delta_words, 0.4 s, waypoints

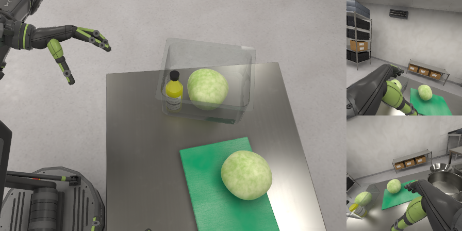R -105 749 110, 19 62 76, 97 3 -26, 96, tips 15 -12 123, 21 106 124, 4 106 125, -13 107 122, -28 104 102. L -199 651 476, 65 58 -49, -72 26 -65, 96, tips 15 12 123, 21 -106 124, 4 -106 125, -13 -107 122, -28 -104 102. Camera 1966, 1 89 46, 100 -1 0

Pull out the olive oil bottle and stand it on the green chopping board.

L right 11 down 9 away 9 ccw 1 tipleft 1 close 17t500488501i500514501m500512500r500512500l500509505
